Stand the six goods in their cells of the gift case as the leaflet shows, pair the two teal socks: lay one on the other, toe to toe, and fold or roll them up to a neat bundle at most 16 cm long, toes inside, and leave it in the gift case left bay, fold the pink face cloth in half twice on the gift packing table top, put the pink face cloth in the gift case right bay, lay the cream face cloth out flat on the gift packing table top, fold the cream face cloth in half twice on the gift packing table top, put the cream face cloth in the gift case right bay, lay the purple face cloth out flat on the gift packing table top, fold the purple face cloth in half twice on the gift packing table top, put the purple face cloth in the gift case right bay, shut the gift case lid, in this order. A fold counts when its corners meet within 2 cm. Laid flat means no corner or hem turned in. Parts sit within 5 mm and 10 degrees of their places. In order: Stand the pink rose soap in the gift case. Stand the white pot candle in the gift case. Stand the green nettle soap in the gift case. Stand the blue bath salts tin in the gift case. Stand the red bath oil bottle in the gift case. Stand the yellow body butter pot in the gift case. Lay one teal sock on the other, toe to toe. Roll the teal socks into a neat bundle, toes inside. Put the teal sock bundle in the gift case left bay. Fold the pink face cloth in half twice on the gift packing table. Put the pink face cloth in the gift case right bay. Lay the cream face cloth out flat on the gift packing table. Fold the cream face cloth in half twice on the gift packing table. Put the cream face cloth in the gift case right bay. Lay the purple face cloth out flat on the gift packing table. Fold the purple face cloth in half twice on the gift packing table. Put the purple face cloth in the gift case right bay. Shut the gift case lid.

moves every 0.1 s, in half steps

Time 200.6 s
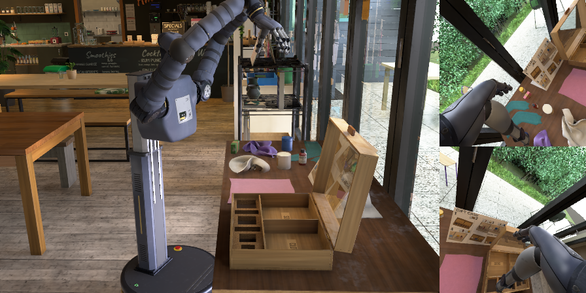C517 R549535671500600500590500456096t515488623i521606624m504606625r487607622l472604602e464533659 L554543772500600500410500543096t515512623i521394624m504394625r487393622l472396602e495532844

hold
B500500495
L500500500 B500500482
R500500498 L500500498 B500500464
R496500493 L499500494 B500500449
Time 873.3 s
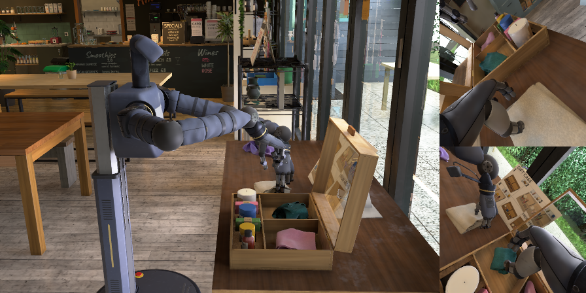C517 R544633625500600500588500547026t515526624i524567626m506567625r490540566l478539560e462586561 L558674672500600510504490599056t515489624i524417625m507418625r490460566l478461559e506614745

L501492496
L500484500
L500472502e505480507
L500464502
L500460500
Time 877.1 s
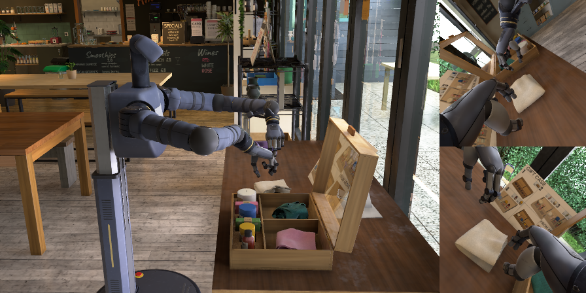C517 R542656666512599503596487525036t515521624i524573626m506572625r490540566l478539560e488598584 L553652713500599489495511599045t515483624i524424625m507423625r490460566l478461559e493609790

R499566543501508494500
R498566528
R497560512500502498500
R500546502
R500530498
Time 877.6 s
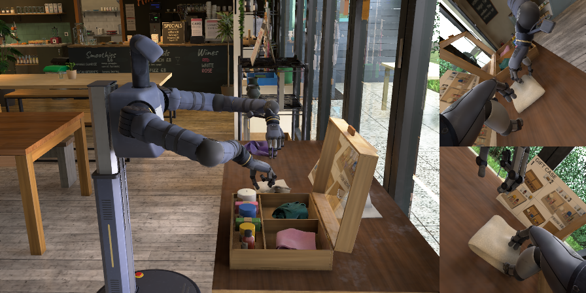C517 R542673674516599503597484520036t515521624i524573626m506572625r490540566l478539560e491610591 L553652713500599489495511599045t515483624i524424625m507423625r490460566l478461559e493609790

R500516498
R500506500
hold
R498500500
hold
R500502500499500504500
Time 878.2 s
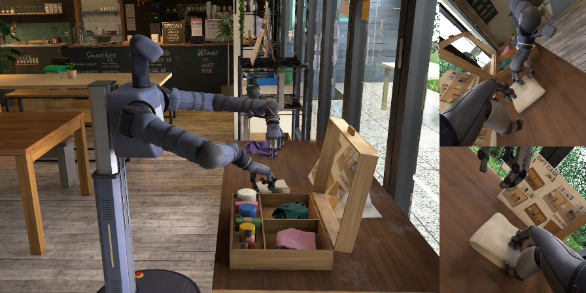C517 R542676674516599503597484520036t515521624i524573626m506573625r490540566l478539560e490611591 L553652713500599489495511599045t515483624i524424625m507423625r490460566l478461559e493609790

R502504500498500510500e507486506
R502504500498500510500
R502502500
R500502500500500502500
hold
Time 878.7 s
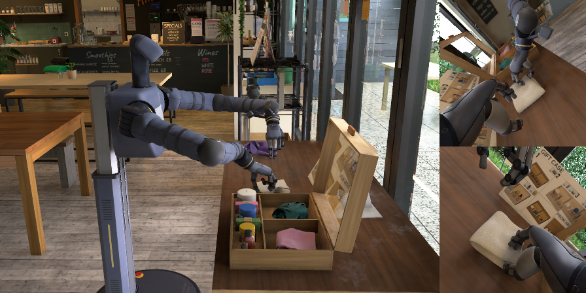C517 R542677674510599502597489521036t515521624i524573626m506573625r490540566l478539560e491610593 L553652713500599489495511599045t515483624i524424625m507423625r490460566l478461559e493609790

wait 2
R502500500t500504500i500495500m500496500
R504500501500500498500t500505500i500494500m500495500
R506498501i500494500m500495500
R506498501t500504500i500494500m500495500
R508498502500500502500t500503500i500494500m500495500
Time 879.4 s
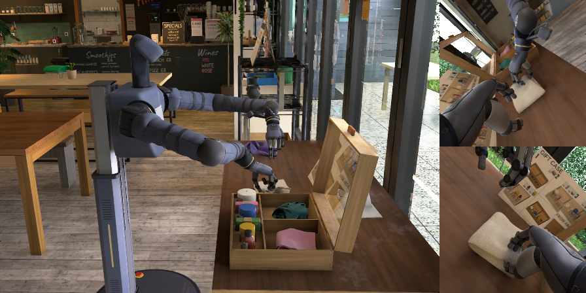C517 R543677675511599502597488521026t515526624i524566626m506567625r490540566l478539560e492610593 L553652713500599489495511599045t515483624i524424625m507423625r490460566l478461559e493609790

R508498502499500504500t500504500i500494500m500495500
R508498502499500506500t500504500i500493500m500495500
R508498502499500506500t500504500i500493500m500495500
R508498502499500506500t500504500i500493500m500494500
R508498502498500508500t500504500i500493499m500494500
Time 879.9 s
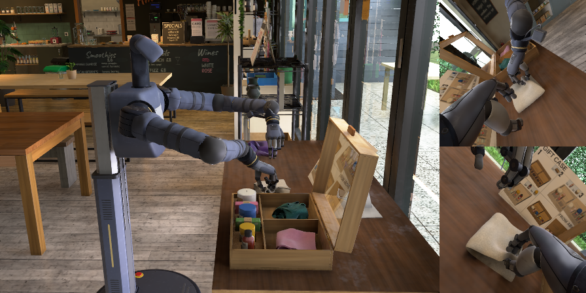C517 R545676675507600501598493521012t515531624i524557626m506560626r490540566l478539560e493608595 L553652713500599489495511599045t515483624i524424625m507423625r490460566l478461559e493609790

Rt500504500i500493499m500494500
Rt500505500i500493499m500494500
Rt499505500m500494500
Rt499506500i499495499m500494500
Rt499508499m500493499
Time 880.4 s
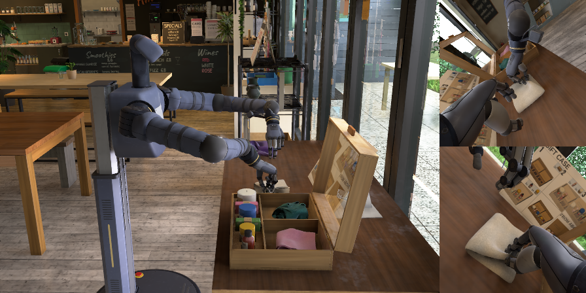C517 R546676675504600501598496521003t515533625i525551626m506552627r490540566l478539560e493607595 L553652713500599489495511599045t515483624i524424625m507423625r490460566l478461559e493609790

Rt500507498i498495498m500496498
Rt501516495i497491497m499492496r500500498l501501498
Rt502523492i496488495m499489494r500500497
R500498498t502526490i495487494m498488493l501500497
R500490500500500502500i495487495r500500497l501500497
R500478502499500504500r500500497
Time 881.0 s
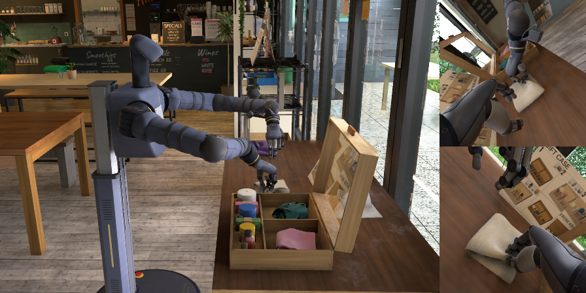C517 R546675675504600501598496521000t513535625i523551626m502550626r490540563l479539557e493607595 L553652713500599489495511599045t515483624i524424625m507423625r490460566l478461559e493609790

R502468502499500506500t504524491l500500498
R505464505498500508500r500500497l500500498e507468504
R507464508498500510500l500500498 L500498500
R507468508498500508500r500501497l500501498
R505474507499500506500l500501498
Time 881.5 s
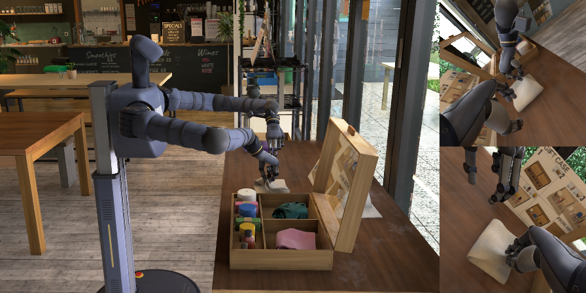C517 R547666676497600499598503520000t513536625i524550626m502550625r490540559l479540553e495600597 L553652713500599489495511599045t515483624i524424625m507423625r490460566l478461559e493609790

R501484506r500501498
R500492502500500502500r500501498l500501498
R500498500
Rr500501499l500501499
Rr500502499
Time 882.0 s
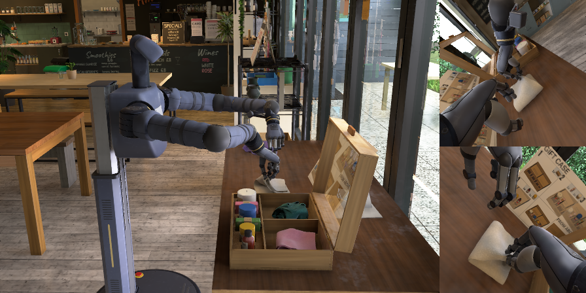C517 R547664677495600499598505520000t513536625i524550626m502550625r490542556l478541551e496599598 L553652713500599489495511599045t515483624i524424625m507423625r490460566l478461559e493609790

R498504500
R497510497501500496500
R495516495501500494500
R493524492502502492500
R493530492502504492500
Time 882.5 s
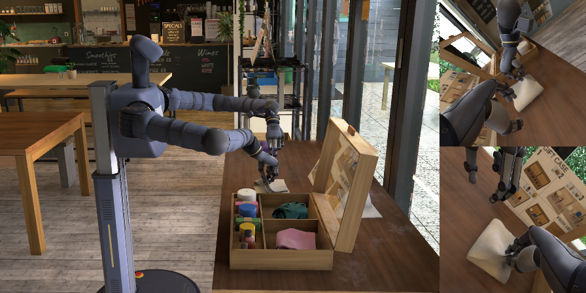C517 R546668676499600500598501519000t513536625i524550626m502550625r490543556l478542551e495602597 L553652713500599489495511599045t515483624i524424625m507423625r490460566l478461559e493609790

R495532495501504494500
R495528495501504494500
R495524497
R497516497501500496500e498506500
R498510500500500498500
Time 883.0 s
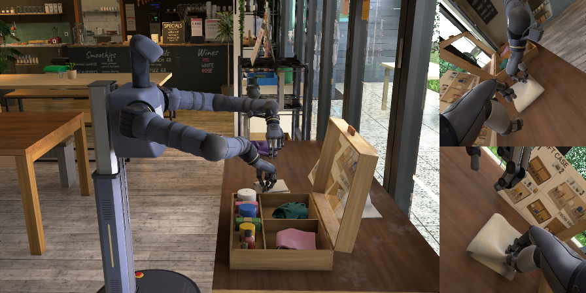C517 R545674675503600501598497518000t513536625i524550626m502550625r490543556l478542551e494606596 L553652713500599489495511599045t515483624i524424625m507423625r490460566l478461559e493609790

R500506500
hold
hold
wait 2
R495500497
R489500494t504515495i499496498m504497497r500499502l500499501
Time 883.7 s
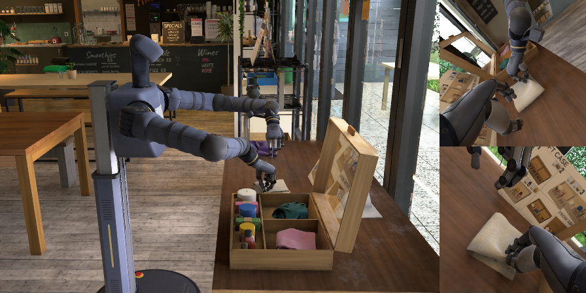C517 R545675675503600501598497517000t513536625i524550626m502550625r490543556l478542551e494607596 L553652713500599489495511599045t515483624i524424625m507423625r490460566l478461559e493608790

R489502494501500494500t503498499i501511501m504510500r500498506l501499503
R491502496503500486500t502486499i502522500m503521500r500496507l501498507
R492504498503500486500t501483499i500520500m502522499r500498508l501499505
R494504499503500488500t500484500i499517499m501517500
R494502499502500492500t500493500i498507499m501506500l500500502
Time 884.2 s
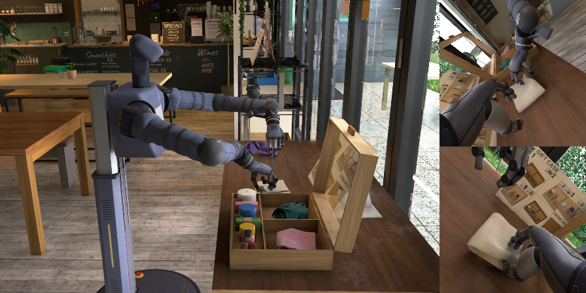C517 R543676674514599503598486517038t515520624i524573626m506574625r490540565l479540557e491609593 L553652713500599489495511599045t515483624i524424625m507423625r490460566l478461559e493608790

R492502500501500494500t500499500
R494502501i500499500r500500501l500500502
R494502499i500499500
R494500499
R494500499500500502500l500499501
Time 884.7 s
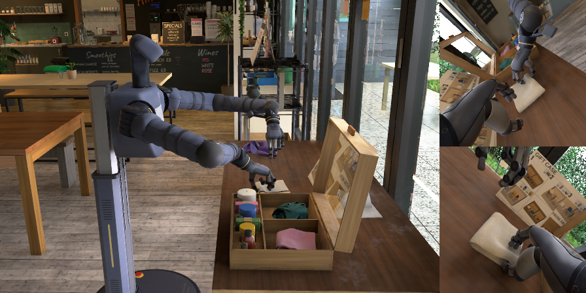C517 R541676674515599503597485517038t515520624i523573625m507574625r490540566l479540559e491611592 L553652713500599489495511599045t515483624i524424625m507423625r490460566l478461559e493608790

R494500499
R496498499499500504500
R496492499
R498482500e504484501
R500472500e504478499
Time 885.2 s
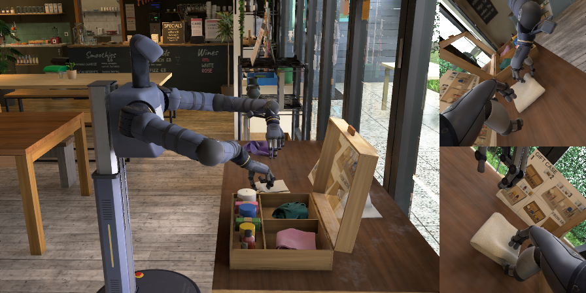C517 R540674674513599503598487517038t515520624i523573625m507574625r490540566l478539560e491609592 L553652713500599489495511599045t515483624i524424625m507423625r490460566l478461559e493609790

R500470500
R500478500
hold
hold
hold
R498490498
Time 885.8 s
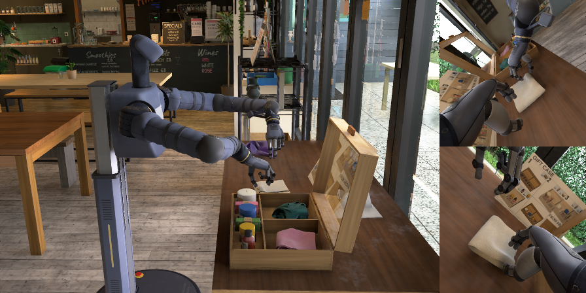C517 R540670674513599503598487517038t515520624i523573625m507574625r490540566l478539560e491606591 L553652713500599489495511599045t515483624i524424625m507423625r490460566l478461559e493609790

R499476496500498500500
R498458491500496502500
R497446487499496504500
R496434479499496504500e489454475
R496428472499492506500e482444468 L498500498
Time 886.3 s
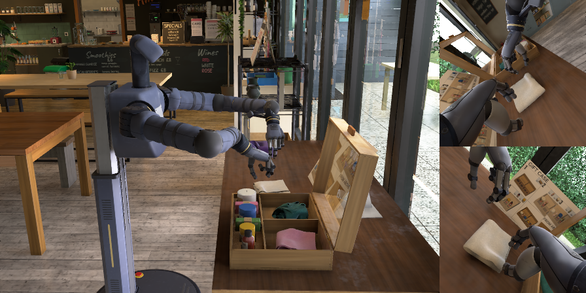C517 R539658670511599503597489520038t515520624i523573625m507574625r490540566l478539560e489599587 L553652713500599489495511599045t515483624i524424625m507423625r490460566l478461559e493609790

R495430458499490506500 L499502487
R493438445499488506500 L495508474500498500500
R495444438498486508500 L493512456500496500500
R495446436496486507500 L492514441500494498500
R496454432497486505500 L491516439500492498500
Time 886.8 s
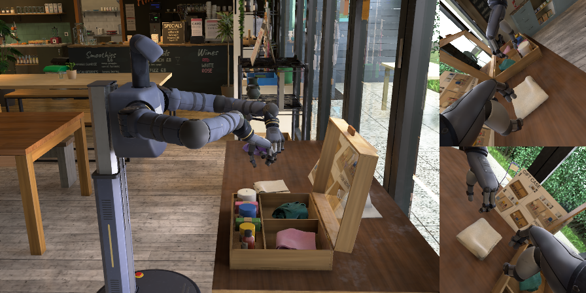C517 R538643658505600502595494530038t515520624i523573625m507574625r490540566l478539560e479588574 L552654705500599489493511599045t515483624i524424625m507423625r490460566l478461559e495610787

R497464428499484506500 L491514445500494500500
R498472424499486504500e440486454 L492510459500496500500
R498478422499486504500 L496508472500496500500
R498484432497488503500
R500488445498490502500 L498500498
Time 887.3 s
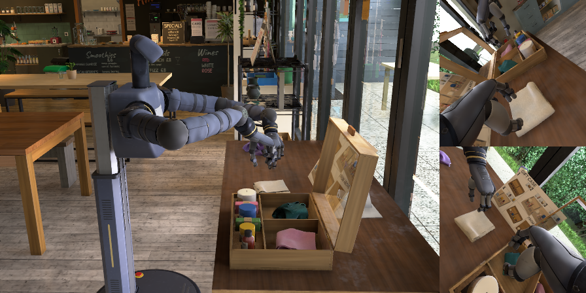C517 R537634636501600501590499543038t515520624i523573625m507574625r490540566l478539560e464586563 L551657694501599490488510599045t515483624i524424625m507423625r490460566l478461559e498611782

R500492463500492502500
R499494477
R499498487
hold
hold
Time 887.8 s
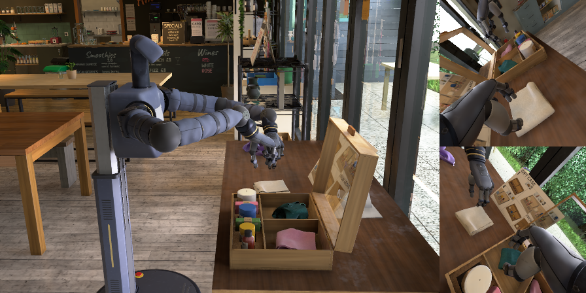C517 R536633630500600501588500547038t515520624i523573625m507574625r490540566l478539560e459586560 L551657694501599490488510599045t515483624i524424625m507423625r490460566l478461559e498611782

hold
R500500502 L502506502498500500500
L503514505494498499500
L503524507490498498500e490518510
L502532509488498497500e487522512
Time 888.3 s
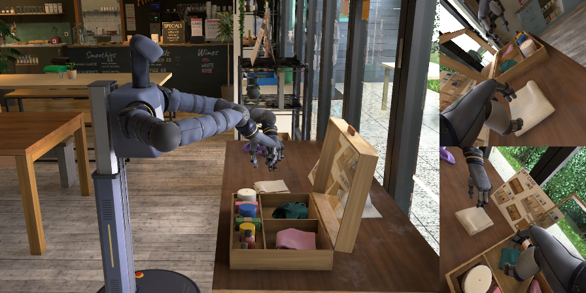C517 R536633630500600500589500547038t515520624i523573625m507574625r490540566l478539560e460586560 L551660695502599485487516598045t515483624i524424625m507423625r490460566l478461559e496614783

L504542511486498499500
L505548513484496499500
L506550511486496499500
L504548509488498497500
L501542504
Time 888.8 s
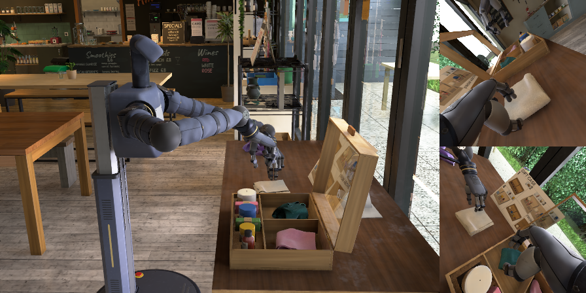C517 R536633630500600500589500547038t515520624i523573625m507574625r490540566l478539560e460586560 L552673697504596473485528595045t515483624i524424625m507423625r490460566l478461559e491624785

L500536500
L500524498
L498514500
L500506502
hold
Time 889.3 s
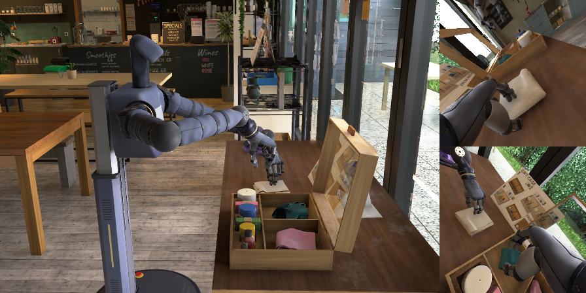C517 R536633630500600500589500547038t515520624i523573625m507574625r490540566l478539560e460586560 L552678697504596473485528595045t515483624i524423625m507423625r490460566l478461559e490628784

L500500500
hold
L500500500498500500500t500496500i500504500m500504500
L500500498496500499500t500495500m500505500
L501500496492500498500t500495500i500504500
L501500496492500498500t500496500i500504500m500505500
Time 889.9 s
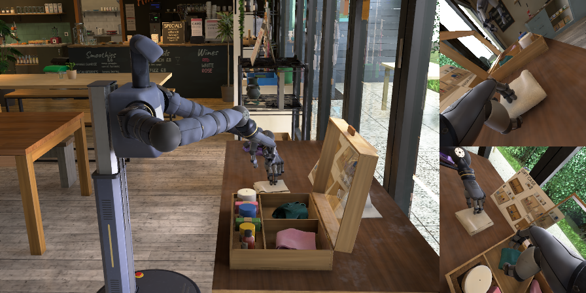C517 R536633630500600500589500547038t515520624i523573625m507574625r490540566l478539560e460586560 L553678696505595469486531594037t515479624i524427625m507427625r490460566l478461559e490629784

L501500496492500498500t500496500i500504500m500505500
L499498494492500498500t500496500i500504500m500505500
L499500494492500500500t500496500i500504500m500505500
L501498494t500495500i500504500m500505500
L501498494498500500500i500504500m500505500
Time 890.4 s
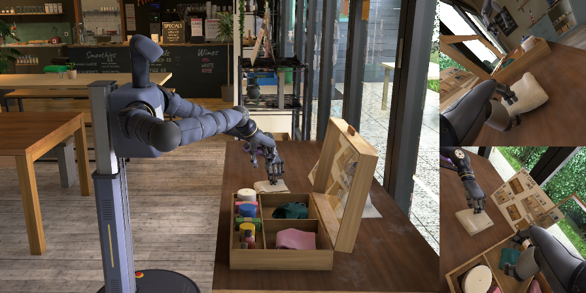C517 R536633630500600500589500547038t515520624i523573625m507574625r490540566l478539560e460586560 L553677695505593463486537592025t515474625i524433625m507434626r490460566l478461559e488631783

L499498494t500495500i500504500m500506500
L499498494504500501500t500495500i500504500m500506500e509488498
L501496494506500501500t500495500i500505500m500506499
L501496494506500501500t500494500i500505500m500507499
L499498494506500501500t500493499i500505500m500507499
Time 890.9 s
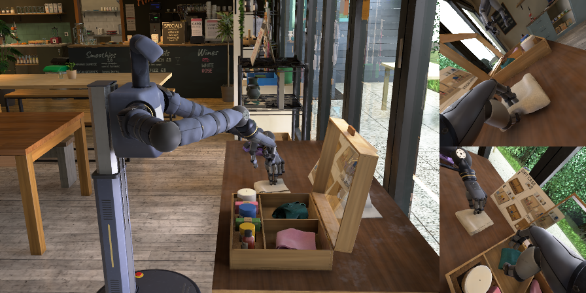C517 R536633630500600500589500547038t515520624i523573625m507574625r490540566l478539560e460586560 L553677693505594467485534593016t515470625i524439626m507440626r490460566l478461559e490629782

L501496494506500501500t500492499i500506500
Lt500496499i500506500m499507500
Li500507499m499507499
Li499508499m499508499
Li499508499m500503498
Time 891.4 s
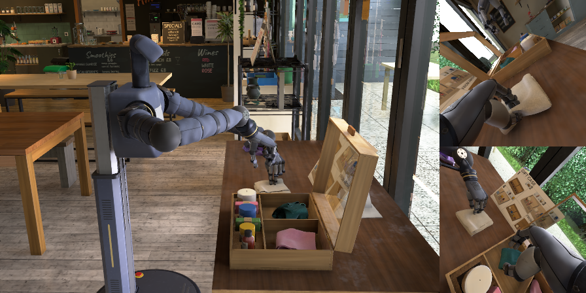C517 R536633630500600500589500547038t515520624i523573625m507574625r490540566l478539560e460586560 L553676693504595469485532594012t515472626i524444626m506445627r490460566l478461559e491628782

Li499508499
Lt500492498i499504498m500504498
Lt500485496i498506497m499508497r500499498l501500499
Lt501478493i497509496m499511496r500500497l501500497
L500500500t502474491i498509495m499512494
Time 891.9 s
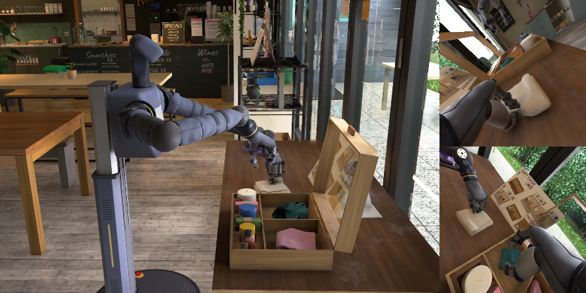C517 R536633630500600500589500547038t515520624i523573625m507574625r490540566l478539560e460586560 L553676693504595469485532594006t515470625i523450625m506448626r490460564l479461558e491628782

Lr500500497
Lr500500497l501500498
Ll501500498
Li496510496r500500497l500500498
R497498495500498500500 L501494496r500500497l500500498
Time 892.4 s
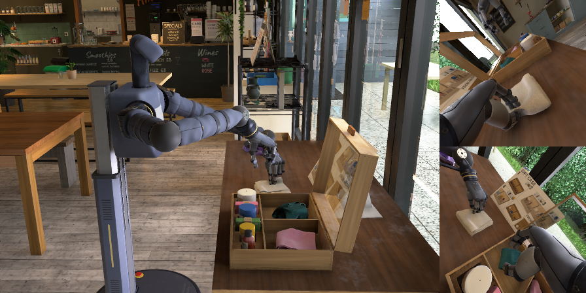C517 R536633630500600500588500547038t515520624i523573625m507574625r490540566l478539560e460586560 L553676693504595469485532594005t516468625i524448625m507448626r491460560l479461555e491628782

R494498489 L501486494l500500498
R491496478500498500500 L501476488r500499498l500499498
R484494468500498500500 L502466482498500500500
R480492459500496500500 L504458474498502500500r499499498l500499499
R476492452500496500500 L504452470r499499499l500499499
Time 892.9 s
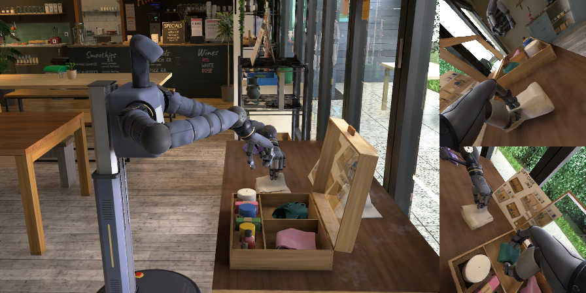C517 R533632622500600501587500549038t515520624i523573625m507574625r490540566l478539560e453587557 L554668688504595468486533594005t516468625i524448626m507448626r490459557l479460552e493625780

R474490449500496500500 L505446466500504500500r499499499e522470482
R474490449500494500500 L505448466500504500500l500499499
R476490450 L505448466500504500500r500499499
R476492450500496500500 L505450466500506500500r500498499
R479492457498496500500 L503446466500508498500
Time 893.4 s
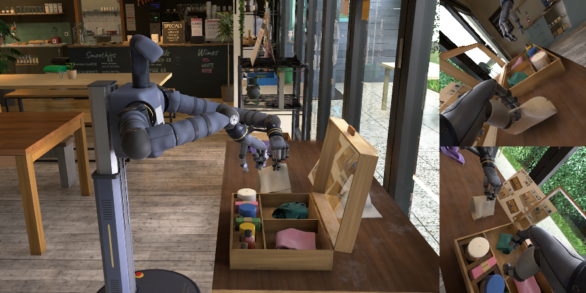C517 R526629610500600501585499552038t515520624i523573625m507574625r490540566l478539560e440589553 L555655679503595468490533594005t516468625i523448626m507448626r490458556l478458551e499618774

R481494463498496502500 L499446467500508500500
R485494472 L495446468500506500500
R492496482500498500500 L492448470500506500500e514470481
R496498491 L490448469500508500500e515466479
L490448469498508500500
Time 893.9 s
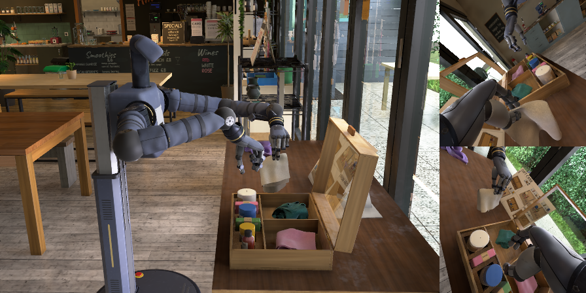C517 R523628603500600500584500555038t515520624i523573625m507574625r490540566l478539560e434590552 L553639670501595468497532595005t516468625i523448626m507448625r490457556l478458551e503610768

L488446469498506500500
L488446471500506500500
L489452473500506500500
L492462478500506500500
L494472482
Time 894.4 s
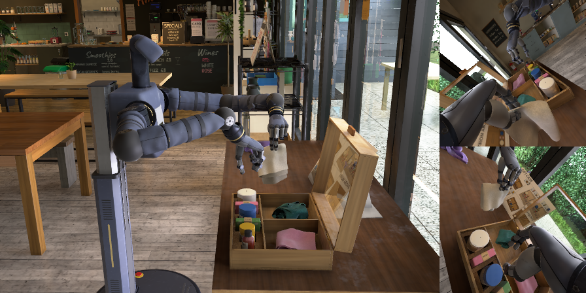C517 R523628603500600500584500555038t515520624i523573625m507574625r490540566l478539560e434590552 L551628663499595467502533595005t516468625i523448626m507448625r490457556l478458551e506604762

L496480489500502500500
L497490495500502500500
hold
hold
hold
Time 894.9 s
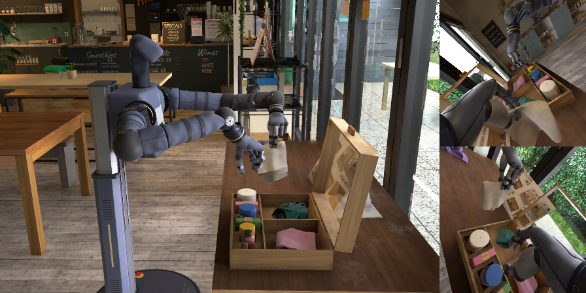C517 R523628603500600500584500555038t515520624i523573625m507574625r490540566l478539560e434590552 L550625661499595468504533594005t516468625i523448626m507448625r490457556l478458551e506603760

hold
hold
hold
hold
hold
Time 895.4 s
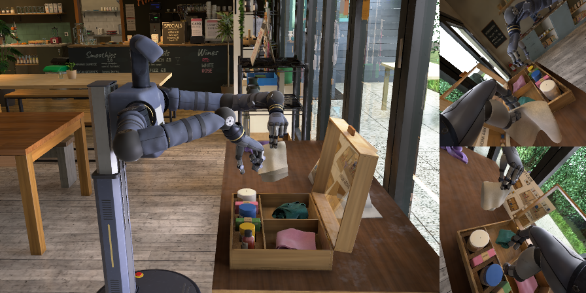C517 R523628603500600500584500555038t515520624i523573625m507574625r490540566l478539560e434590552 L550625662499595467504533594005t516468625i523448626m507448625r490457556l478458551e506603760

hold
hold
hold
hold
hold
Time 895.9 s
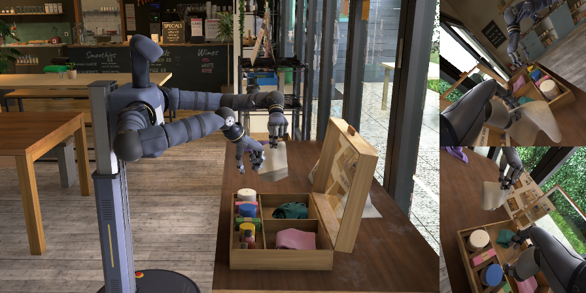C517 R523628603500600500584500555038t515520624i523573625m507574625r490540566l478539560e434590552 L550625662499595467504533594005t516468625i523448626m507448625r490457556l478458551e506603760

hold
hold
hold
hold
hold
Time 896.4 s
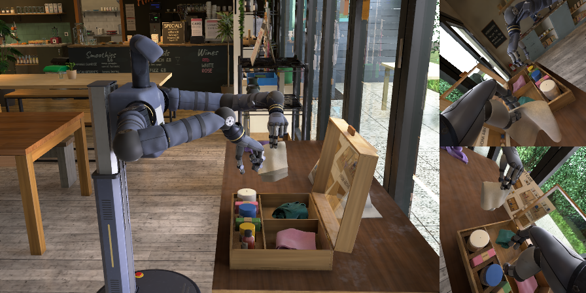C517 R523628603500600500584500555038t515520624i523573625m507574625r490540566l478539560e434590552 L550625662499595467504533594005t516468625i523448626m507448625r490457556l478458551e506603760

hold
hold
hold
hold
hold
